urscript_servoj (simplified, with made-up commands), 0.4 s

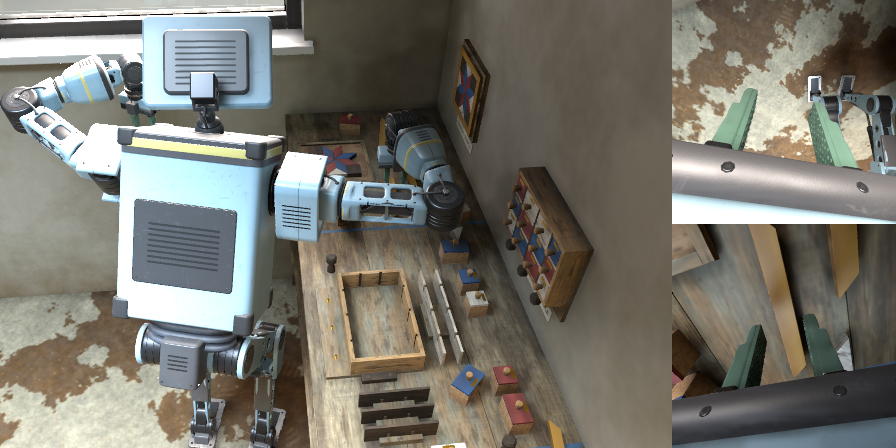R joints 118 94 -78 124 -85 97 19, 360 -457 59, 0 1 -100, 20 -98 -1, 36. L joints -35 112 81 122 105 -97 40, 415 319 114, -1 0 -100, -25 -97 1, 49. Torso joints 351. Base. Camera -1088 -492 1211, 73 10 -68, 16 -99 2
right: servoj([2.0515, 1.6385, -1.3617, 2.1610, -1.4795, 1.6859, 0.3233])
right: rq_move(171)
left: servoj([-0.6189, 1.9558, 1.4224, 2.1280, 1.8333, -1.6877, 0.6957])
left: rq_move(140)
set_torso([0.351])
set_base([0.000, 0.000, 0.0000])

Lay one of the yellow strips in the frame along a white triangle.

right: servoj([1.9895, 1.6366, -1.4035, 2.1648, -1.5357, 1.6097, 0.3154])
left: servoj([-0.6186, 1.9550, 1.4225, 2.1288, 1.8333, -1.6878, 0.6957])
set_base([0.000, 0.000, -0.0001])
